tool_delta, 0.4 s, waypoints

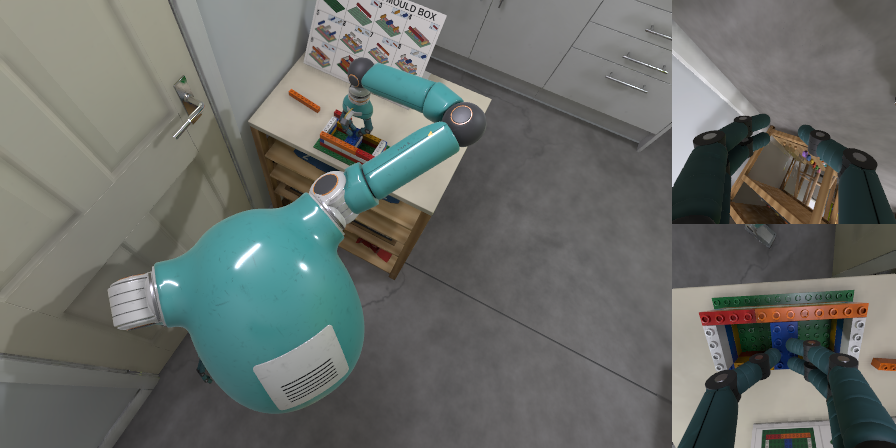R 77 978 742, -1 100 0, -87 -1 50, 6, tips 0 -12 145, 12 10 147, -12 11 146. L -428 1594 77, 6 66 -75, 79 43 44, 30, tips 0 24 146, 12 -23 147, -12 -23 147. Base. Camera 1828, 2 91 40, 100 -2 0

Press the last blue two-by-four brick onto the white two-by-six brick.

R500500500500500500494t500512497i500490498m500490498 L500500500500499500499t500500499i500500500m500500500 B500500500
